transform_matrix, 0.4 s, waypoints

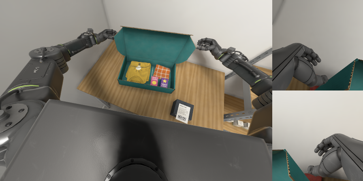R 672 -291 1085, 20 94 -27, 97 -15 17, 35, tips 13 16 105, 18 63 105, 3 63 105, -11 63 102, -23 65 92. L 689 262 1064, 13 -97 -18, -99 -14 3, 34, tips 13 -16 104, 18 -63 105, 3 -62 105, -10 -63 102, -23 -65 92. Base. Camera 114 10 1490, 40 7 -91, 18 -98 0
right matrix: -0.122 0.973 0.196 0.672 0.299 -0.153 0.942 -0.291 0.946 0.173 -0.273 1.085; gripper: 0.035; thumb: 0.013 0.016 0.105; index: 0.018 0.063 0.105; middle: 0.003 0.063 0.105; ring: -0.011 0.063 0.102; little: -0.023 0.065 0.092
left matrix: 0.051 -0.990 0.135 0.689 -0.179 -0.142 -0.974 0.262 0.982 0.026 -0.185 1.064; gripper: 0.034; thumb: 0.013 -0.016 0.104; index: 0.018 -0.063 0.105; middle: 0.003 -0.062 0.105; ring: -0.010 -0.063 0.102; little: -0.023 -0.065 0.092
base: 0.000 0.000 0.000

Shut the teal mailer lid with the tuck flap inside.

right matrix: -0.032 0.978 0.204 0.678 0.182 -0.195 0.964 -0.279 0.983 0.068 -0.171 1.068; gripper: 0.034; middle: 0.003 0.062 0.105; ring: -0.011 0.064 0.102; little: -0.023 0.066 0.092
left matrix: -0.019 -0.989 0.144 0.691 -0.173 -0.139 -0.975 0.262 0.985 -0.043 -0.168 1.064; thumb: 0.012 -0.016 0.104; index: 0.018 -0.062 0.105
